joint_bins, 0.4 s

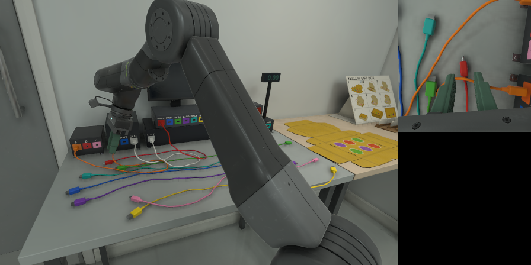R joints -28 51 52 20 73 -81, 636 320 859, -8 33 -94, 97 24 0, 24. Torso joints 330. Base. Camera -60 241 1195, 87 -31 -39, -32 -95 3

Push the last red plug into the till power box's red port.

128 128 128 128 128 126 55 128 128 128 128
